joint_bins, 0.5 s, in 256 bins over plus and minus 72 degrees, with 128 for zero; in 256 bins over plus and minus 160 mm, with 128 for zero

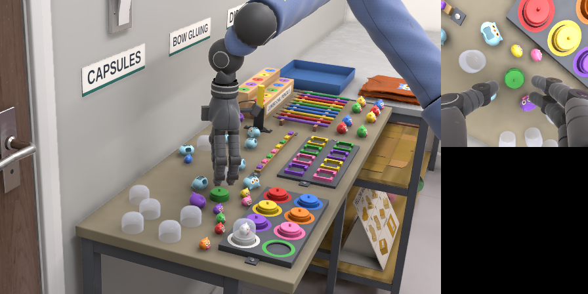R joints 4 133 -6 111 -70 39 60, 526 -647 851, 1 1 -100, 57 82 1, 51, tips 0 -37 177, 15 36 178, -15 36 178. Torso joints 296. Base. Camera 1520 265 1452, -68 -63 -37, -69 72 5

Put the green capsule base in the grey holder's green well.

127 127 128 129 129 126 129 85 128 128 128 128 128 128 128 128 128 128 128 128 128
